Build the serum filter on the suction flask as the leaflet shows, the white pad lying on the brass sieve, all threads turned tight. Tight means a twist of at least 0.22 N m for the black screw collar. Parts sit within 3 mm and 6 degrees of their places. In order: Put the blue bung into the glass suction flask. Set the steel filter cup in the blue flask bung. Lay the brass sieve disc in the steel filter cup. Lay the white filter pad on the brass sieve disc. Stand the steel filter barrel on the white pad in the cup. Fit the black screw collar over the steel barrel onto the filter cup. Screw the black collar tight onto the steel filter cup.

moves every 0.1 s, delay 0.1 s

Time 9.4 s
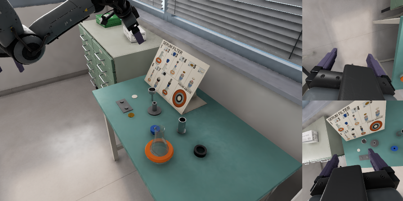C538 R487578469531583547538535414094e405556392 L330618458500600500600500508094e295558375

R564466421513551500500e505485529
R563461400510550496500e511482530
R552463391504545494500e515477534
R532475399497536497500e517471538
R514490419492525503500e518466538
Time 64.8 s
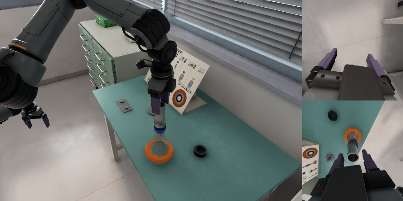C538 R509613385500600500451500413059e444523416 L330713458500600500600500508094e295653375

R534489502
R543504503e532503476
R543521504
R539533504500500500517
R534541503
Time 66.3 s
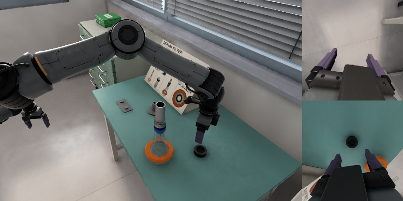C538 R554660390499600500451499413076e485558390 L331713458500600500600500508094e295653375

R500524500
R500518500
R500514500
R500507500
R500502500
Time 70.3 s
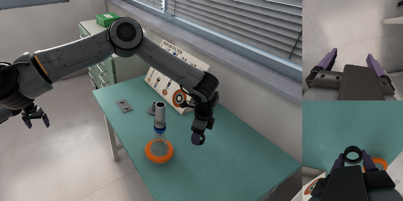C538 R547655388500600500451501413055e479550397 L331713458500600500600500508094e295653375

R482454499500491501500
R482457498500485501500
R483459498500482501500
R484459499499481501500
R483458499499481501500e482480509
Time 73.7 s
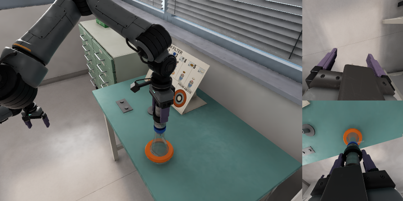C538 R509627385499600501539501408055e449530419 L331713458500600500600500507094e295653375

R500510501
R500505501
hold
R500505501
hold
R500505501500503500500
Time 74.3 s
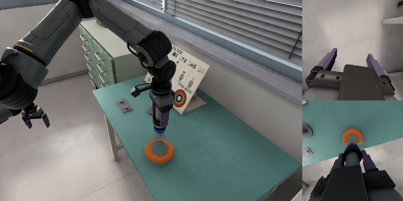C538 R509629385499600500538500408055e449531419 L331713458500600500600500507094e295653375

R500505501500523500500
R500505502501544500500
R500505502501552500500e501487489
R500505502500554500500e501485488
R500505502501555499500e501487488
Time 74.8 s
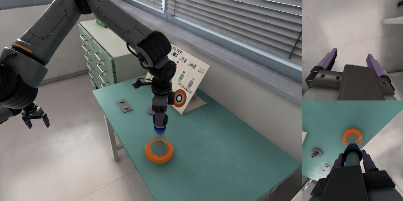C538 R509629385499600500475500403055e449527416 L331713458500600500600500507094e295653375

R500505501501554499500e502488488
R500505501501554500500e502489488
R500505501501555500500e502489487
R500505501500555500500e502489486
R500505501500555500500e503489486
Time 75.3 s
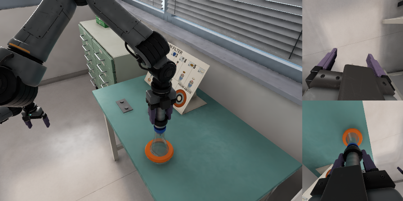C538 R509629385499600500401499483055e449518408 L331713458500600500600500508094e295653375

R500505501501554499500e503489486
R500505501501554499500e503490485
R500505501500555500500e503491484
R500505501500555500500e504491483
R500505501501554499500
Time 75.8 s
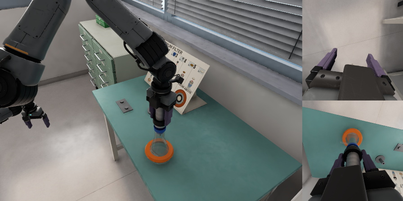C538 R509629385500600500436500577055e449512400 L331713458500600500600500507094e295653375

R500505501501554499500
R500505501500554500500e504497490
R500505501500555500500e504499494
R500505501501555500500e503501498
R500505501501555499500e503501498
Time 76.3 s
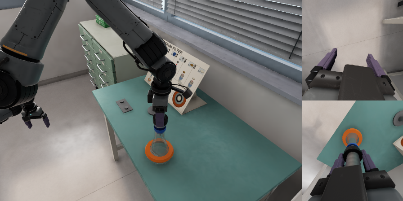C538 R509630385500600500534500594055e450509395 L331713458500600500600500507094e295653375

R500505501500555499500e502503502
R499505501500554500500e503503501
R499505501501554500500e503503501
R499505501501555500500e503501498
R499505501500555500500e503501498
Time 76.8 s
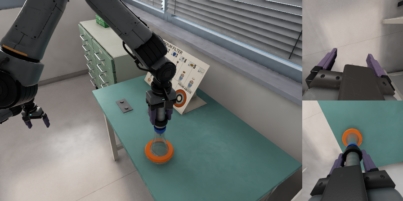C538 R509630385500600500596500529055e450509395 L331713458500600500600500507094e295653375

R499505501500554500500e503503501
R499505501501554500500e503502499
R499505501501551500514
R500503501500532500500
R500501501
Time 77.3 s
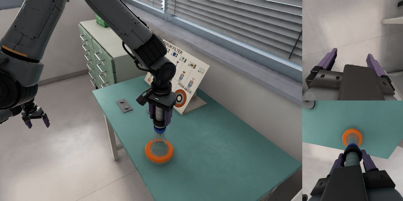C538 R509630385499600499576500435055e450508393 L331713458500600500600500508094e295653375

hold
hold
hold
hold
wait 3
R500500500500477500500
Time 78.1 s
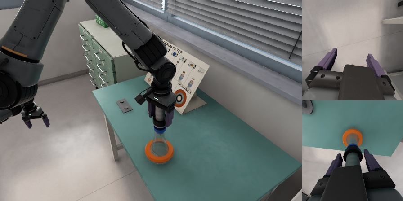C538 R509630385500600500576500434069e450508393 L331713458500600500600500508094e295653375

R500500500501454500500
R500500501501447500500
R500500500500447500500
R500500500500447500500
R500500500500446500500
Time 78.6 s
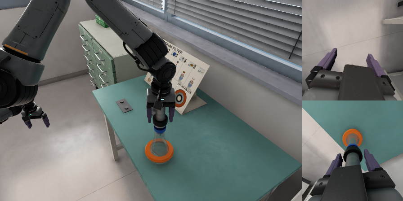C538 R509630385499600500599501515069e450512400 L331713458500600500600500508094e295653375

R500500500500446500500e499509513
R500500500501447500500
R500500500501447500500
R500500499500446499500
R500500500500446499500
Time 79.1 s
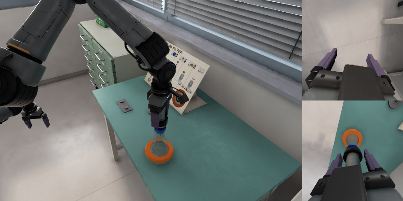C538 R509630385500600500527500596069e449520410 L331713458500600500600500507094e295653375

R500500500500446500500
R501500500500446500500
R501500500500446500500
R499500500500447500500e502511507
R499500500501447501500
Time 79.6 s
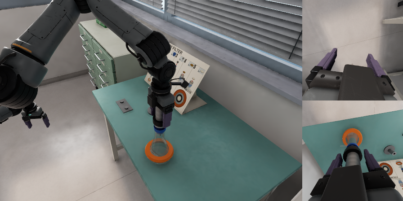C538 R509630385500600500438500578069e449526416 L331713458500600500600500508094e295653375

R500500500500447500500
R501500499500446500500
R500501500500446500500
R500501500501446500500
R500500500500447500500e501506503
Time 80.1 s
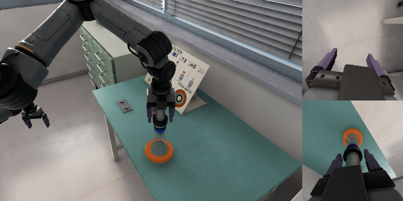C538 R509630385500600500403500476069e449535422 L331713458500600500600500508094e295653375

R500500500500447500500e500497498
R499500500500446500500
R500500500500446500500e500501500
R500500500500447500500e500496498
R500500500500446500500
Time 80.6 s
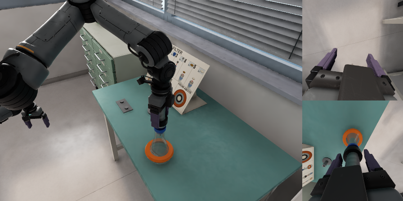C538 R509630385500600500471500404069e449535421 L331713458500600500600500508094e295653375

R500499500500446500500e501502501
R500499500500450500500e500497498
R500500500500469500500
hold
R500500500500499500500
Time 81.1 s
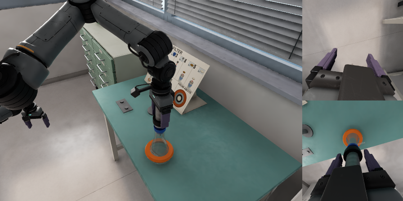C538 R509629385500600500539500408069e449536422 L331713458500600500600500507094e295653375

R500500500500500500460
R500500500500500500460
R500500500500501500460
hold
R500500500500500500500
R500500500500500500460
R500501500500500500490
